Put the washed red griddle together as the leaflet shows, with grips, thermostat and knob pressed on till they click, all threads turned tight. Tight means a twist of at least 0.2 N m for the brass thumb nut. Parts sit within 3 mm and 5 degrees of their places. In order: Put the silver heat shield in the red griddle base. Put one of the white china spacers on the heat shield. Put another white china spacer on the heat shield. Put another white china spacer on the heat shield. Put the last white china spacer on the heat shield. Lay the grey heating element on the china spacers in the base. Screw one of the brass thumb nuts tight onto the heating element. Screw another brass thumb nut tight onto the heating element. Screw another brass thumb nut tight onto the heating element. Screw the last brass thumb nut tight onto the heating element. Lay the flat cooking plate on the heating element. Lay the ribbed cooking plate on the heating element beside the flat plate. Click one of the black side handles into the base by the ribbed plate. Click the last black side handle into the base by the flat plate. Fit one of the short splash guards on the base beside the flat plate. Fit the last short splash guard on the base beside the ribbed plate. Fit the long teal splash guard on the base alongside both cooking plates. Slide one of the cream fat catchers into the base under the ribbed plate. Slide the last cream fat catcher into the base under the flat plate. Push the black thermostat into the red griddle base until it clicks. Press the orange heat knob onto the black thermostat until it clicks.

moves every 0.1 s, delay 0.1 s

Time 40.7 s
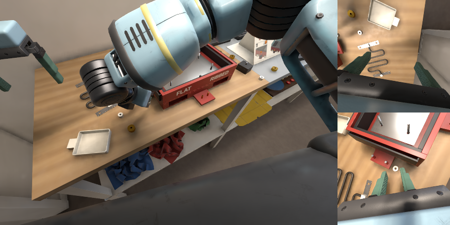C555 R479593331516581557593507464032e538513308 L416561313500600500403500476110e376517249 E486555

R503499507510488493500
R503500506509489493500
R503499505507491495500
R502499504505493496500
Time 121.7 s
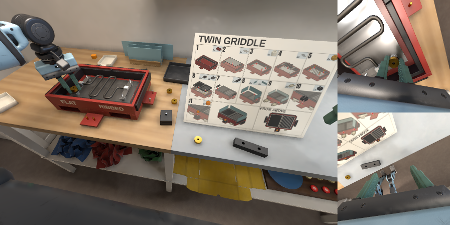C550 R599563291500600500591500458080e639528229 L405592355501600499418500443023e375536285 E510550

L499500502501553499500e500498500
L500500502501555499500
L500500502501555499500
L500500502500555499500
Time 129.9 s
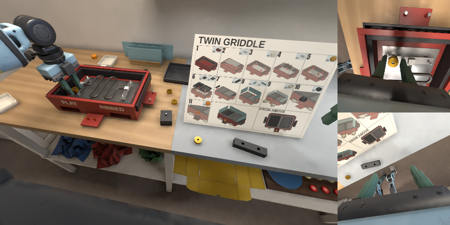C550 R599564291500600500591500458080e640529229 L405593355500600499522501598033e375538285 E510550

L500500500500445500500
L500499500500446501500
L500499500500445501500e501498501
L500501499500445500500
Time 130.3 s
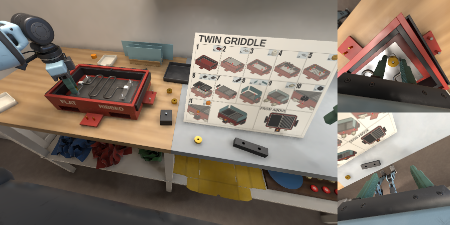C550 R599563291500600500591500458080e640528229 L405592355500600499443501582033e375537285 E510550

L500501500500445500500
L500501500500445500500e500497500
L500499500500445500500
L500499500500445500500
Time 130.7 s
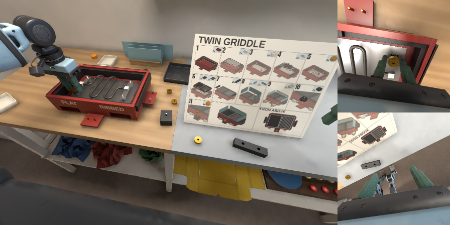C550 R599564291500600500591500458080e640529229 L405593355500600500401501512033e375537285 E510550

L500500500500445500500
L500500500500445500500
L500500500499446501500e500497499
L500500500500445501500
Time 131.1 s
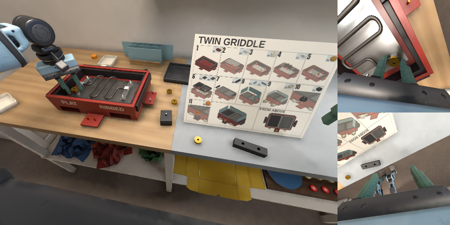C550 R599564291500600500591500458080e640529229 L405593355501600499424500435033e375538285 E510550

L500500500500445500500
L500500500500445500500e500498500
L500500500500444501500
L500500500500445501500
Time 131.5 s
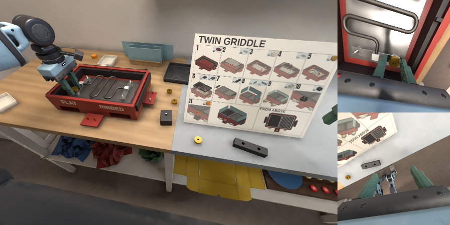C550 R599564291500600500591500458080e640529229 L405593355500600499498499400033e375537285 E510550

L500500500500445500500
L500500500500449500500e500496500
L500500500500468500500
hold
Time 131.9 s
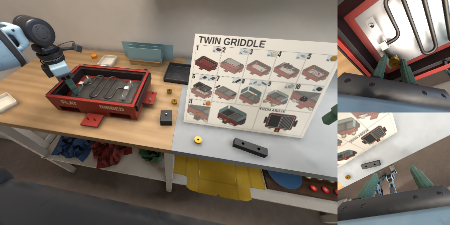C550 R599564291500600500591500458080e640529229 L405593355501600499568499427033e375536285 E510550

hold
hold
L500500500500523500488
L500500500500546500500
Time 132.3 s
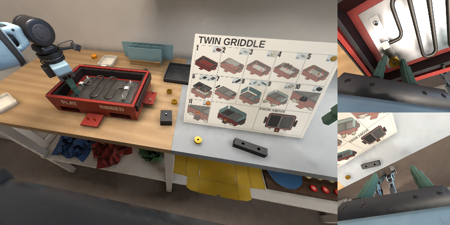C550 R599564291500600500591500458080e640529229 L405593355501600499568499426033e375536285 E510550

L500500500500555500500
L499500501500555500495
L499500501500555499500e500498500
L499500501500555499500
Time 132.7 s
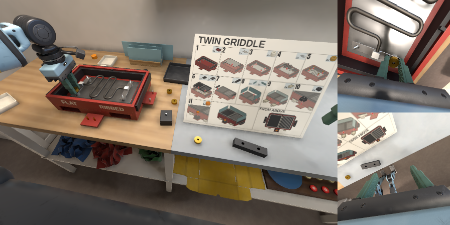C550 R599564291500600500591500458080e640529229 L405593355500600499492499400024e375537285 E510550

L499500501500555499500
L499500501500555499500
L499500502501555499500e499499499
L499500502501554499500
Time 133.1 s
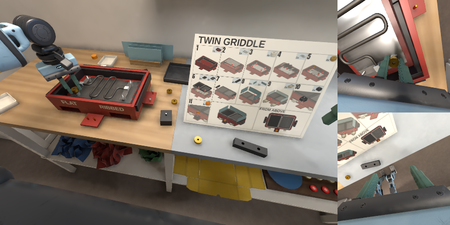C550 R599564291500600500591500458080e640529229 L405593355501600499420500439023e375537285 E510550

L499500502501555500500
L499500502501556499500
L500500502501555499500e500497500
L500500502501554499500
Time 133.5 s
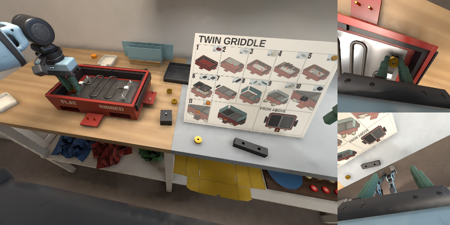C550 R599563291500600500591500458080e640528229 L405592355501600499402501518023e375537285 E510550

L500500502500555499500
L500500502500555499500
L500500502500555499500
L500500502500555499500e500500500
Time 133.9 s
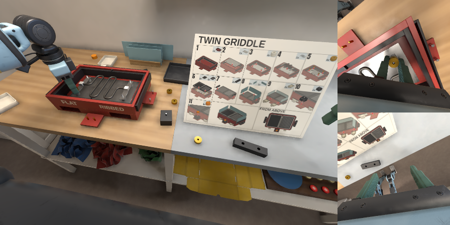C550 R599564291500600500591500458080e640529229 L405593355500600498447501585023e375538285 E510550

L500500501500555499500
L501500501500555499500e500500500
L501500501500555499500
L501500501500555499500e501499501
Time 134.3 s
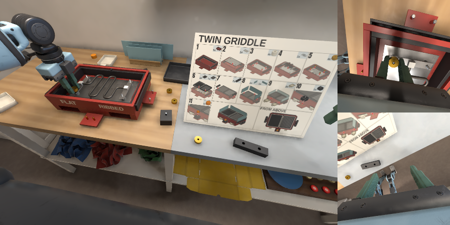C550 R599563291500600500591500458080e640528229 L405592355500600499528501596023e375537285 E510550

L500500501500555499500
L500500501500555499500
L500500501500555499500e499500499
L500500500500547499510
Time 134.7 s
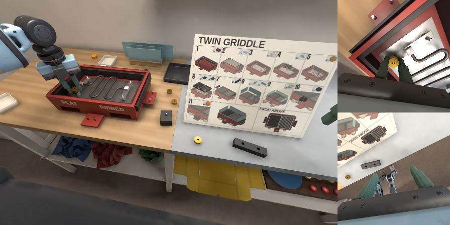C550 R599564291499600500591500458080e640529229 L405593355500600499590501544023e375539285 E510550

L500499500500509499500
L500500500500468500500
L500501500500449500500e500499500
L500500500500445500500
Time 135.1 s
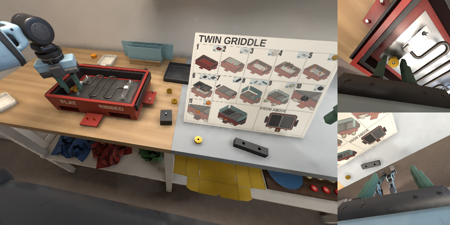C550 R599563291500600500591500458080e640528229 L405592355500600499587500549033e375538285 E510550

L500499500500445500500
L500500500500445501500e500499500
L500500500500445501500
L500500500500445500500e500498500
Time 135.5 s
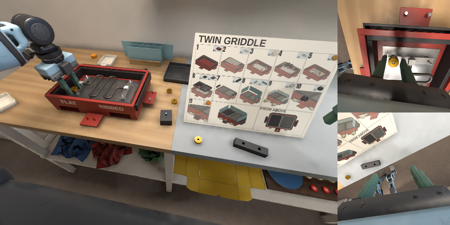C550 R599563291500600500591500458080e640528229 L405592355500600499522501598033e375537285 E510550

L500500500500445500500
L500500500500445500500
L500501500499445500500e501497501
L500500500500445501500
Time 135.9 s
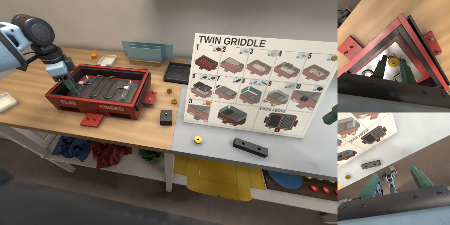C550 R599563291500600500591500458080e640528229 L405593355501600499442501582033e375538285 E510550

L501500500500445501500
L500501500500445500500
L499500500500446500500e499498499
L500500500500445500500
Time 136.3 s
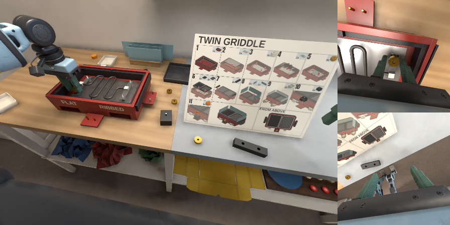C550 R599564291500600500591500458080e640529229 L405593355501600499401501512033e375538285 E510550

L500499500500445500500
L500499500500445501500
L500500500500445501500e501496501
L501500500500445500500
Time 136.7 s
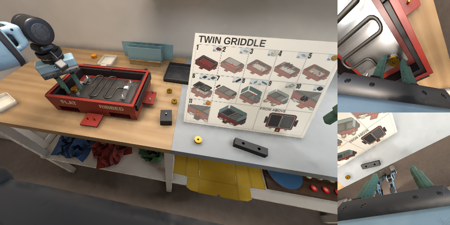C550 R599563291500600500591500458080e640528229 L405592355500600499424500434033e375537285 E510550

L500500500500445500500
L499501500500449500500
L500500500500468500500
hold
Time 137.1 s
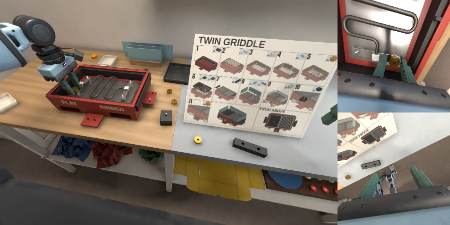C550 R599564291500600500591500458080e640529229 L405593355501600500491500400033e375537285 E510550

L500500500
hold
L500500500500496500500
L500500500500477500500e500496500
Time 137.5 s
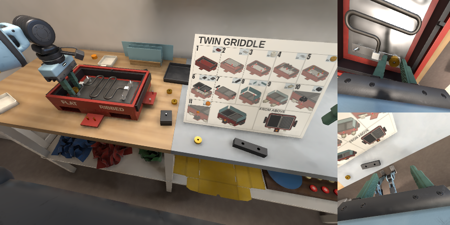C550 R599564291500600500591500458080e640529229 L405593355501600499495499400033e375537285 E510550

L500500500500457501500
L500499500500447501500
L500500500500453500487
L500500500500491500500
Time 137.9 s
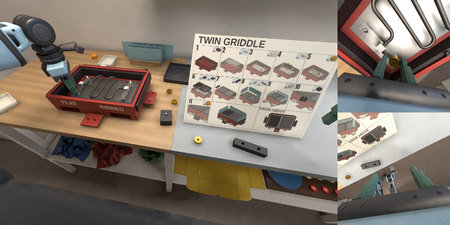C550 R599564291500600500591500458080e640529229 L405593355500600499548499412033e375537285 E510550

L500500500500533500500e500498500
L499500501500551500500
L499500501500555500500
L499500501500556499493e500499500
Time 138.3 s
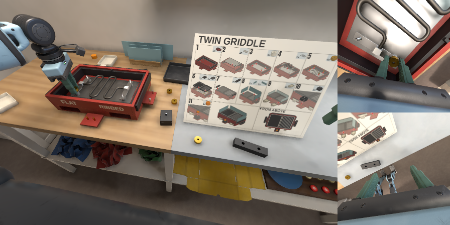C550 R599564291500600500591500458080e640529229 L405592355500600499514499401025e375536285 E510550

L499500501500556499504
L499500501500555499500
L499500501500555499500
L499500501501555499500e500498501
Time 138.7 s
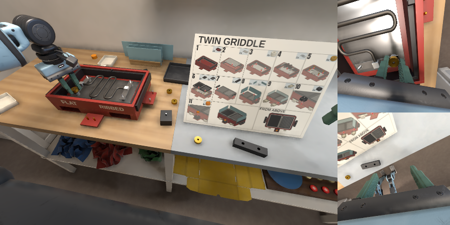C550 R599564291500600500591500458080e640529229 L405593355501600499436499423025e375537285 E510550

L500500501501556499500
L500500501501555500500
L500500501501556499500
L500500501500555499500
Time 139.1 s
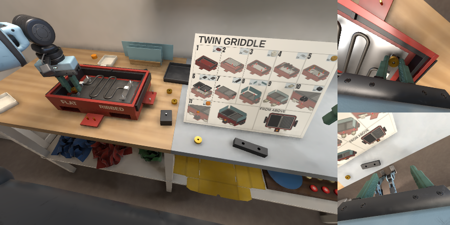C550 R599564291500600500591500458080e640529229 L405593355500600499400500497025e375537285 E510550

L500500501500555499500e500499500
L500500501500555499500
L500500501500556499500
L500500501500555499500e500500500
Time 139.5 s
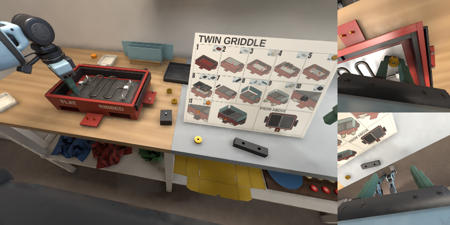C550 R599563291500600500591500458080e640528229 L405592355500600499431501572025e375537285 E510550

L500500501500555499500
L500500501500556499500
L500500501500555499500e500500500
L500500501500554499500
